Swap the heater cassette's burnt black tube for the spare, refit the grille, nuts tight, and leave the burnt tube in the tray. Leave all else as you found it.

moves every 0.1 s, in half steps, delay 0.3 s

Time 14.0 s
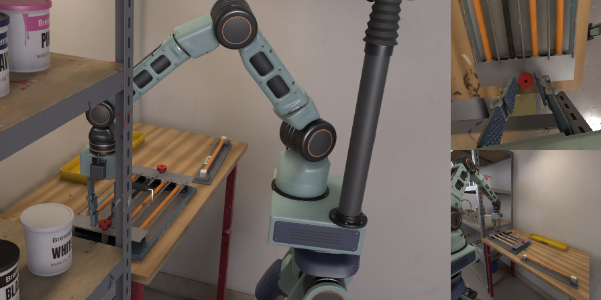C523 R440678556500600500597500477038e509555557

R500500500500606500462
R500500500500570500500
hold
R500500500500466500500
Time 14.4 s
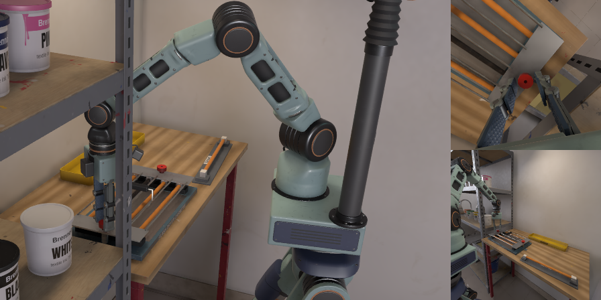C523 R440678556500600500549500413038e510557549

R500500500500414500500
R500500500500392500500
R500500500499390498500
R500500500499390498500
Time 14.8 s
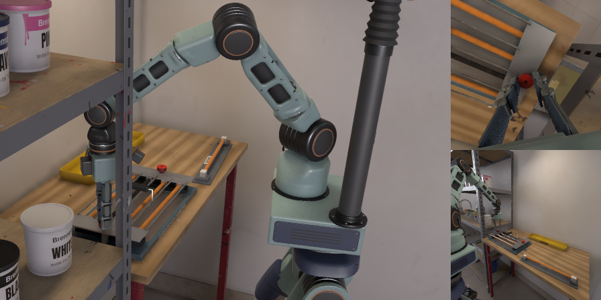C523 R439678556500600500547500412028e510558547

R500500500497388499500
R499500498499388498500
R499500498499390498500
R499500498499388498500
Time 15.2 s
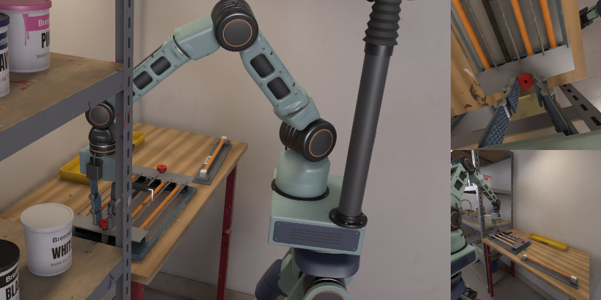C523 R440678556499600501597501476027e509555554

R499500498499388498500
R499500498499388498500
R499500498499390498500
R499500498499390498500
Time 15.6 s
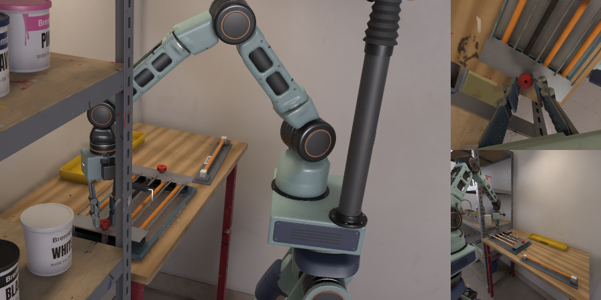C523 R440678556500600500583500555027e508554562

R498500497500390500500
R498500497498388501500
R499500498497388499500
R498500497497390499500
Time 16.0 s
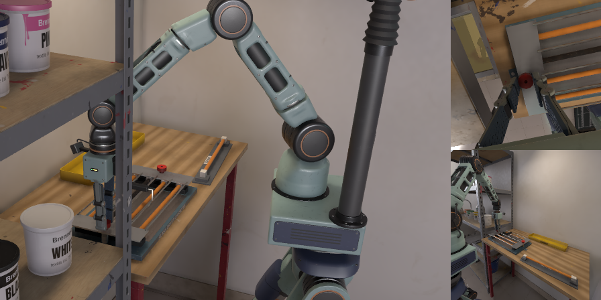C523 R440678556500600501515499599027e507554568

R498498497497390499500
R498498497499390498500
R498498497499388498500
R498498497497390499500
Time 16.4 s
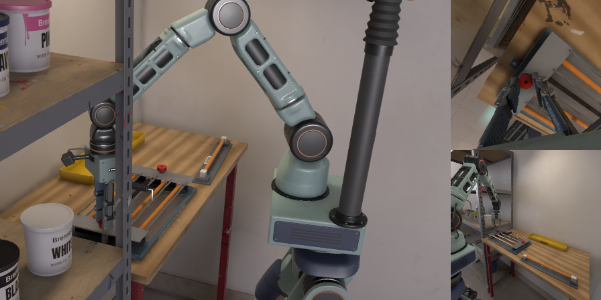C523 R440678556500600501437499577027e506554575

R498498497497388499500
R498498497499390498500
R498498497499388498500
R498498497499388498500
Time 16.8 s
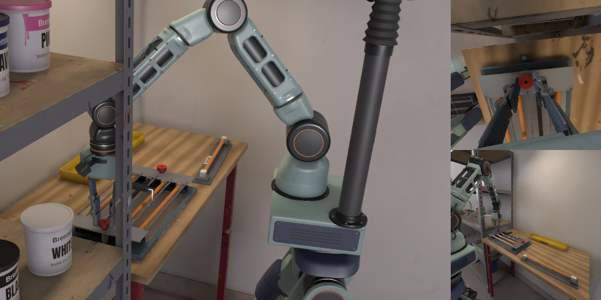C523 R440678556500600501400500505027e504555582

R498498497499388498500
R498498497497390499500
R498498497498398501500
R497498495498436501500
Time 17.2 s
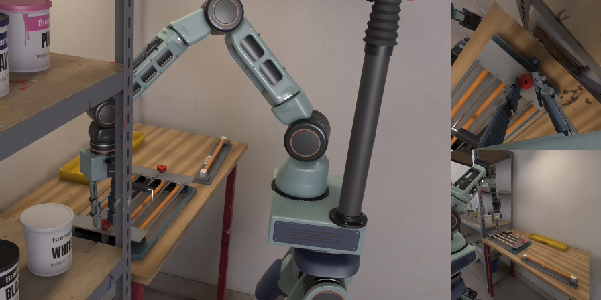C523 R440678557500600501430501429027e502557589

hold
R497498495498496501500
hold
R497498495498500501511
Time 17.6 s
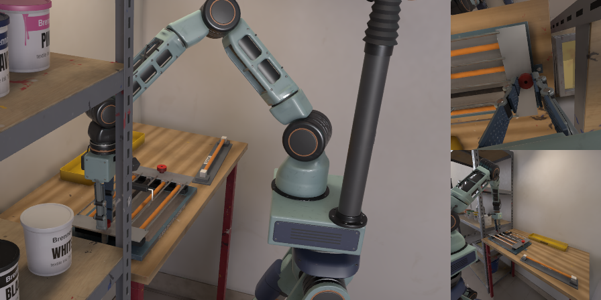C523 R440678557500600501482501402027e501559596

R497498495498494501500
R498498497498496501500
R501502502499540498500
R501502502499586498500
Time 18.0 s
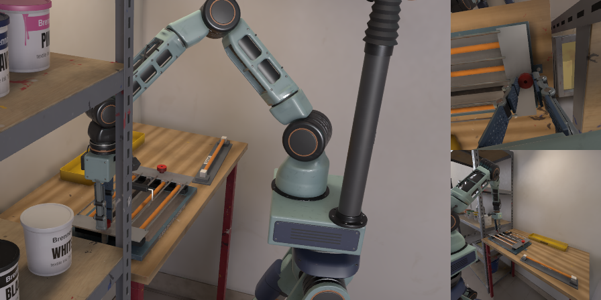C523 R440678556500600500484500401033e501559596

R500500500500606500500
R503500501502610499500
R500500500502610499500
R500500500500610500500
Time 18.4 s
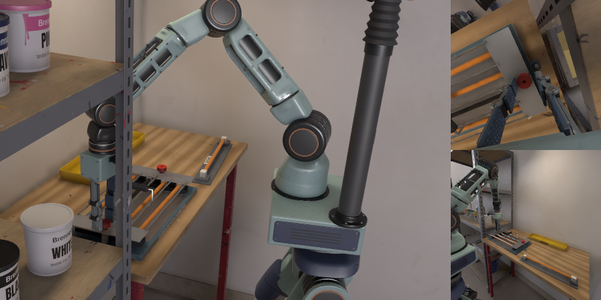C523 R439678556500600500447500415038e501558593

R500500500500610500500
R501500502500612500500
R500500500502612499500
R500500500502612499500
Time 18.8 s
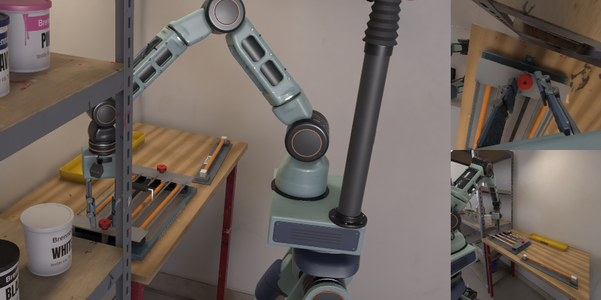C523 R440678556500600500402500482038e503556586

R500500500501610502500
R500500500501610502500
R502500499500612500500
R500500500500610500500
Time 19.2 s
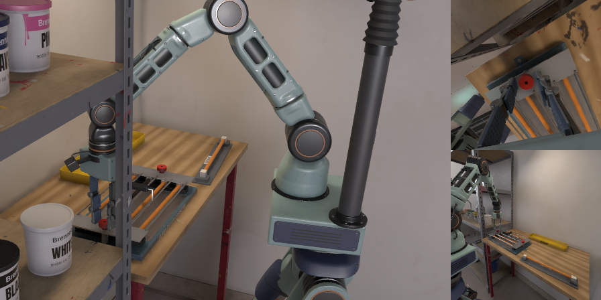C523 R439678556500600500421500561038e505554579

R500500500500610500500
R500500500500610500500
R500500500502610499500
R500502500502612499500
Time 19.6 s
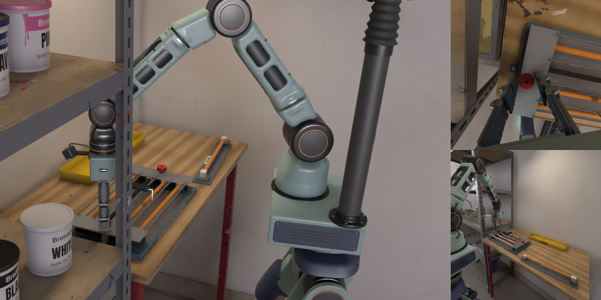C523 R440678556500600500493500600038e506553572

R500502500500610500500
R501500502501610502500
R501500502501608502500
R500500500500608500500
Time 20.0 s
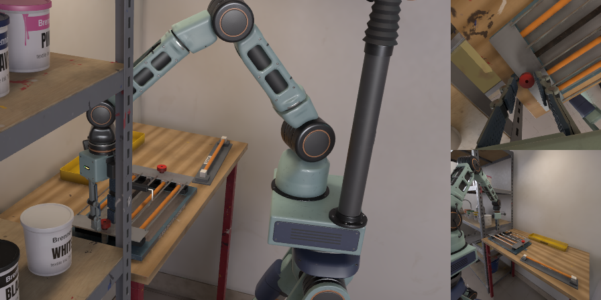C523 R439678556500600500570500572038e507554565

R500500500500610500500
R500500500502610499500
R502500499502612499500
R500500500501610502500
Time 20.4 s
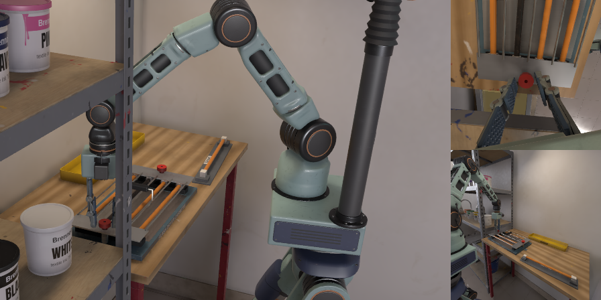C523 R439678556500600500600500498038e509554558

R501502502501612502500
R500500500500604500462
R500500500500570500500
hold
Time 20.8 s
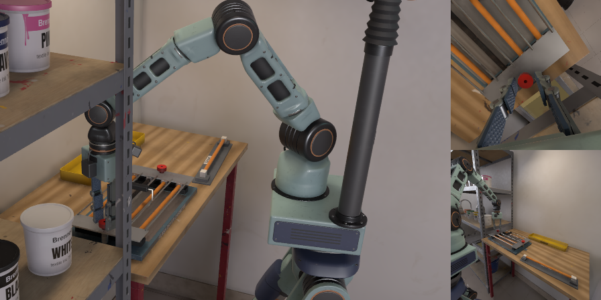C523 R440678556500600500565500424038e510556551

R502500499502466499500
R502500499502414499500
R502500499499390498500
R500500500499386498500
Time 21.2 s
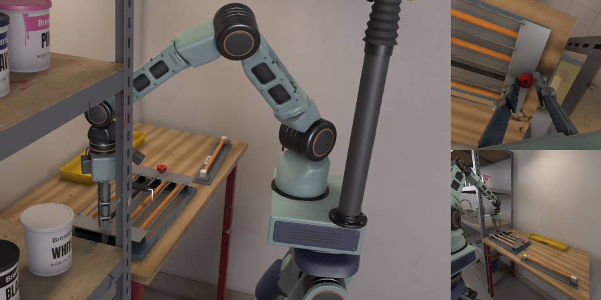C523 R439678556500600500531500405029e511558547

R500500500499390498500
R500500500499390498500
R500500500497388499500
R500500500499388498500
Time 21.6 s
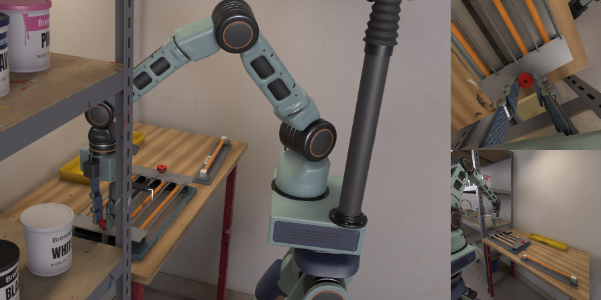C523 R440678556500600501590501456028e510556553

R500500500499390498500
R497500499499388498500
R497500499498390497500
R497500499499390498500
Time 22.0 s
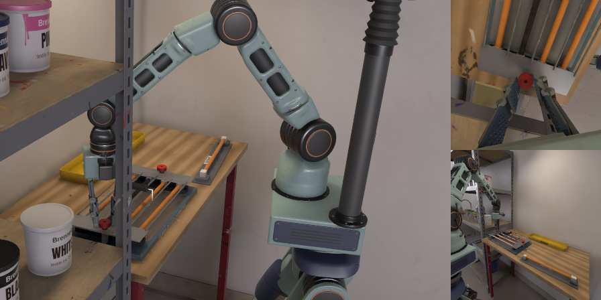C523 R440678556499600501593501538028e509554560

R497500499500390500500
R496500498500390500500
R496500498500388500500
R496500498500390500500
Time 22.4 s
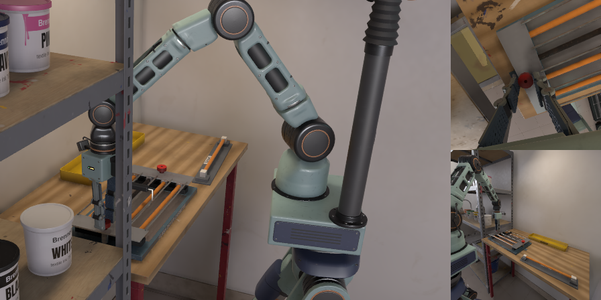C523 R440678556500600500535500594028e507553567

R496500498500390500500
R497500495500390500500
R497500495500390500500
R497500495498388501500
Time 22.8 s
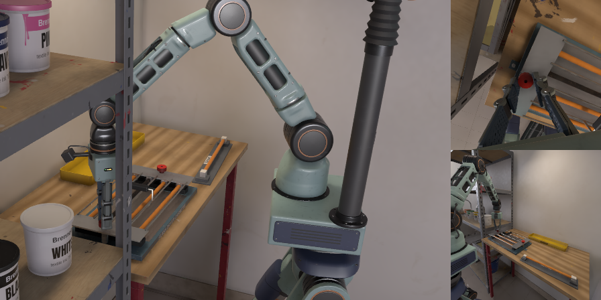C523 R440678557500600500454500589028e506553574

R497500495497388499500
R497498495497390499500
R497498495497390499500
R499498494497388499500
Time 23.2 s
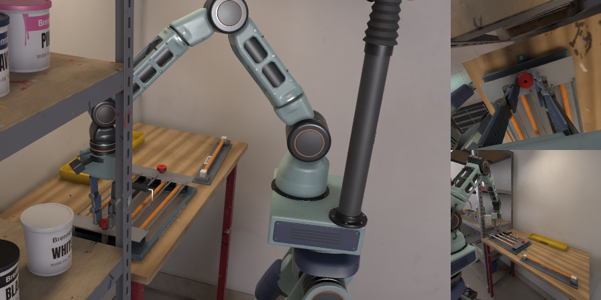C523 R440678557500600501403500525028e505554580

R499498494497388499500
R499498494497388499500
R499498494499388498500
R499498494500396500500
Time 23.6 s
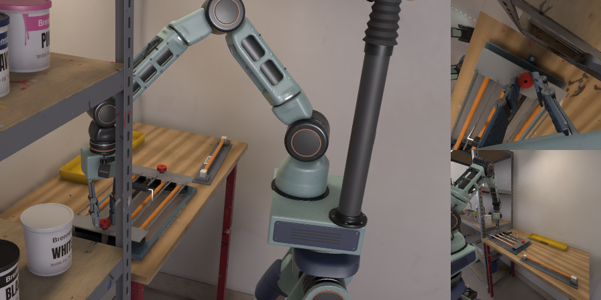C523 R440678557500600501416500446028e503556587

R500498496498434501500
hold
hold
hold
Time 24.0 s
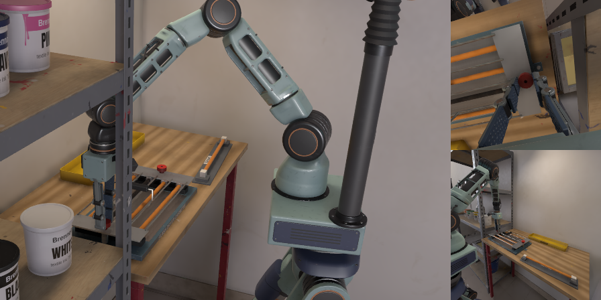C523 R440678557500600501478501402028e501559595

R500498496499494498510
R500498496499496498500
R500498496500538500500
R500500500500586500500
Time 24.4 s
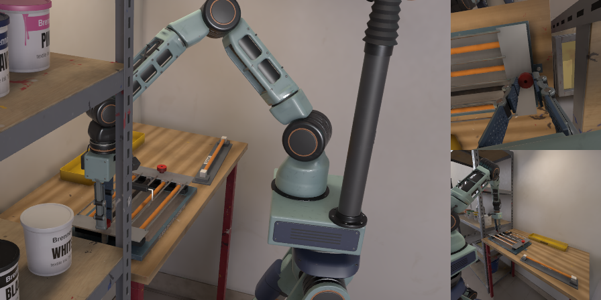C523 R440678557500600501483501401028e501559596

R500502500500608500500
R501502502500610500500
R501500502500612500500
R500500500500610500500
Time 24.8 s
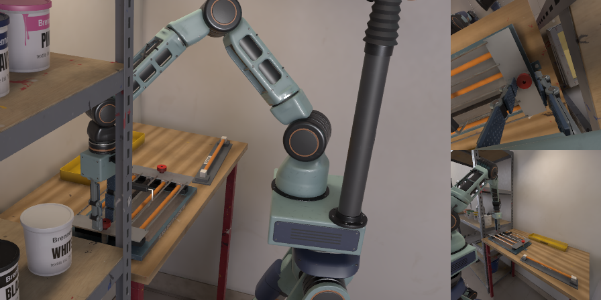C523 R439678556500600500447500415039e501558593

R500500500500610500500
R500500500502610499500
R500500500502610499500
R500500500501612502500
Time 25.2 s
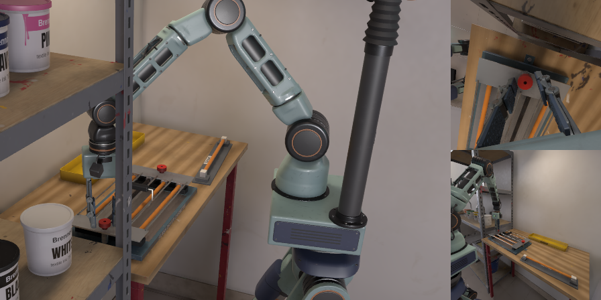C523 R439678556500600500401500483039e503556586

R500500500501610502500
R503500501500610500500
R500500500500610500500
R500500500500610500500
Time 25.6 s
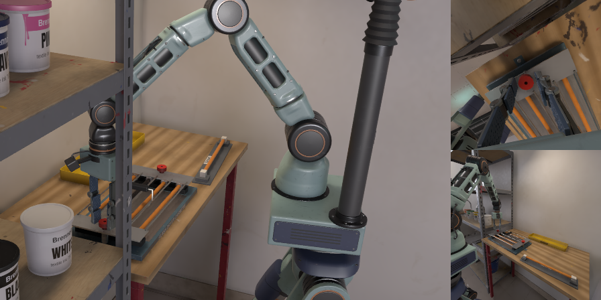C523 R439678556499600500421500562039e505554578

R500500500500610500500
R500500500502610499500
R500500500502610499500
R500500500500612500500
